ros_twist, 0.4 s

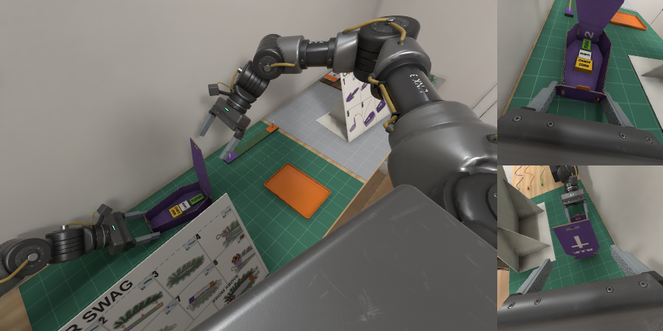R 556 -188 1092, -8 70 -71, 99 11 0, 110. L 527 75 890, 9 -82 -57, -99 -10 0, 81. Base. Head -31 51. Camera 115 -40 1549, 54 -33 -78, -52 -85 0

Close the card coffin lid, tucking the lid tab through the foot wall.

right_twist: {linear: {x: 0.000, y: -0.001, z: -0.001}, angular: {x: 0.00, y: 0.00, z: 0.00}}
right_gripper: {position: 0.072}
left_twist: {linear: {x: 0.000, y: 0.000, z: 0.000}, angular: {x: 0.00, y: 0.00, z: 0.00}}
left_gripper: {position: 0.077}
cmd_vel: {linear: {x: 0.000, y: 0.000}, angular: {z: 0.000}}
head: {pan: 0.00, tilt: 0.00}
